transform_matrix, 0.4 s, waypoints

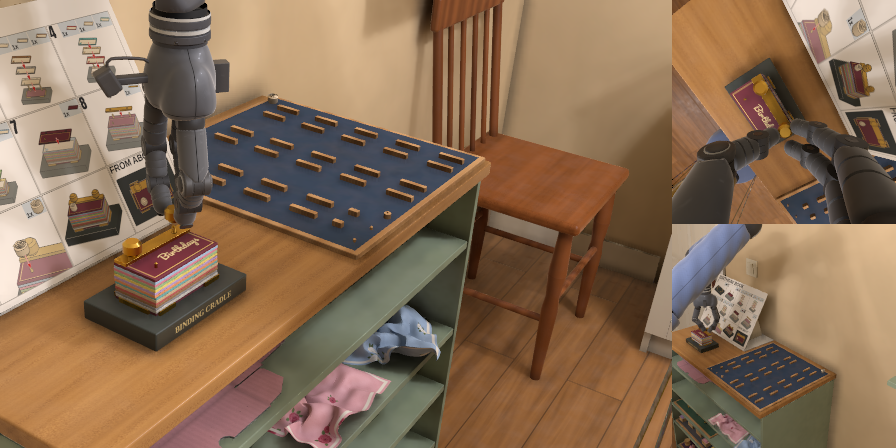R 689 111 906, 0 1 -100, 70 -72 0, 9, tips 0 -17 177, 15 17 179, -15 11 177. Camera 264 880 1346, 27 -84 -46, -94 -34 7
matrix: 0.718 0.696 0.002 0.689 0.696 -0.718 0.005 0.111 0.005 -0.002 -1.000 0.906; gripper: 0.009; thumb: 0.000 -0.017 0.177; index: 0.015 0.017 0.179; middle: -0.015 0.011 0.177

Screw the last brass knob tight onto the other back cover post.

matrix: 0.717 0.697 0.004 0.690 0.697 -0.717 0.007 0.111 0.007 -0.002 -1.000 0.900; gripper: 0.000; thumb: 0.000 -0.014 0.176; index: 0.015 0.012 0.177
